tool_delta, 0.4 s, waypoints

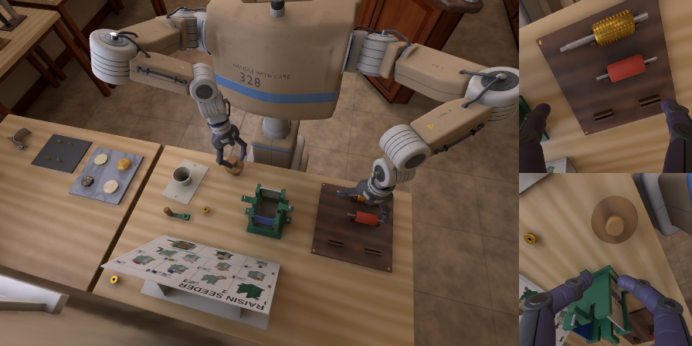R -115 769 464, 16 97 -19, 77 0 64, 28, tips 0 -23 146, 0 22 146. L 276 770 292, -1 100 1, 85 1 -53, 126, tips 0 74 146, 0 -74 147. Base. Camera 913, -4 88 48, 100 4 0

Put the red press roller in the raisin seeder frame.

R500500500500500500501t500500500i500500500 L528539559499500463500i500500500 B500500500
